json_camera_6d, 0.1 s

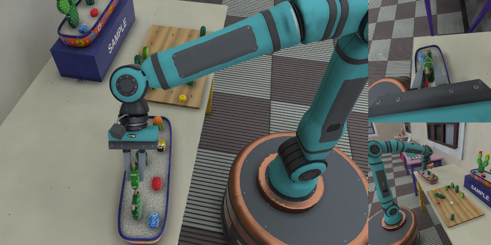R -118 129 740, 0 97 23, -100 0 1, 20. Camera 1583, 0 -62 -78
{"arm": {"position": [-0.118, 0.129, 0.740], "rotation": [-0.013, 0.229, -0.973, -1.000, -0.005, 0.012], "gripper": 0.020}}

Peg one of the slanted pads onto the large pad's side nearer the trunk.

{"arm": {"position": [-0.118, 0.131, 0.741], "rotation": [-0.014, 0.231, -0.973, -1.000, -0.007, 0.013], "gripper": 0.000}}
